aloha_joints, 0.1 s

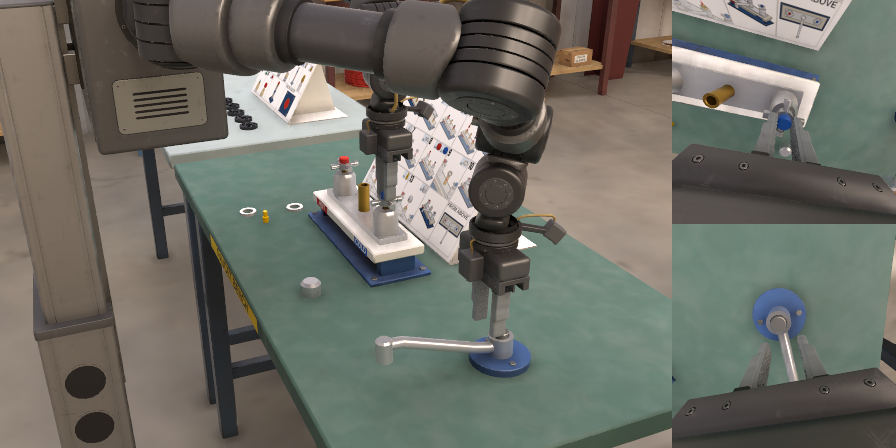R joints 89 52 -122 107 -58 -10 -37, 440 -381 937, 0 0 -100, -1 -100 0, 37. L joints 93 -8 -110 94 -69 2 12, 433 -42 1010, 0 0 -100, 1 -100 0, 19. Torso joints 885. Base. Camera -68 -1150 1505, 31 85 -42, 94 -35 -2
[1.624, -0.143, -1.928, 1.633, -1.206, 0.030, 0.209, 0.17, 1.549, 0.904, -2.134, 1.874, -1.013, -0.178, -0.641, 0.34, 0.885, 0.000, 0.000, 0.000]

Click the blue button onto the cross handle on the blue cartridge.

[1.628, -0.142, -1.924, 1.635, -1.208, 0.033, 0.211, 0.31, 1.547, 0.904, -2.135, 1.874, -1.012, -0.179, -0.642, 0.34, 0.885, 0.000, 0.000, 0.000]
